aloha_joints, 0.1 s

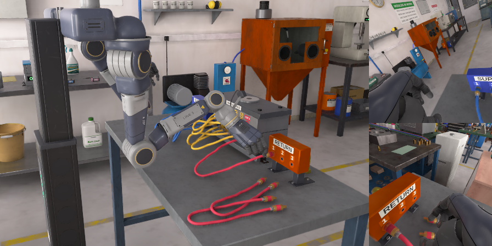R joints -36 12 35 103 -39 -78 85, 516 -278 963, 48 8 -87, 17 -99 0, 20, tips 14 23 124, 15 71 125, 7 43 73, -10 40 66, -21 39 59. L joints -5 34 65 116 5 -84 -25, 448 472 1087, 42 1 -91, -72 -61 -34, 19, tips 15 -23 124, 15 -71 126, 7 -44 74, -10 -41 66, -22 -39 59. Torso joints 680. Base. Camera -255 -1199 1445, 44 84 -31, 89 -46 0
[-0.090, 0.599, 1.130, 2.025, 0.092, -1.461, -0.430, 0.20, 0.015, -0.023, 0.124, 0.015, -0.071, 0.126, 0.007, -0.044, 0.074, -0.010, -0.041, 0.066, -0.022, -0.039, 0.059, -0.620, 0.216, 0.619, 1.793, -0.678, -1.369, 1.481, 0.20, 0.014, 0.023, 0.124, 0.015, 0.071, 0.125, 0.007, 0.043, 0.073, -0.010, 0.040, 0.066, -0.021, 0.039, 0.059, 0.680, 0.000, 0.000, 0.000]

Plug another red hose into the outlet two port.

[-0.090, 0.600, 1.129, 2.021, 0.090, -1.457, -0.429, 0.20, 0.015, -0.023, 0.124, 0.015, -0.071, 0.126, 0.007, -0.044, 0.075, -0.010, -0.041, 0.066, -0.022, -0.039, 0.060, -0.595, 0.027, 0.646, 1.875, -0.483, -1.233, 1.398, 0.20, 0.015, 0.023, 0.124, 0.014, 0.071, 0.125, 0.007, 0.043, 0.074, -0.010, 0.041, 0.065, -0.021, 0.039, 0.060, 0.680, 0.000, 0.000, 0.000]
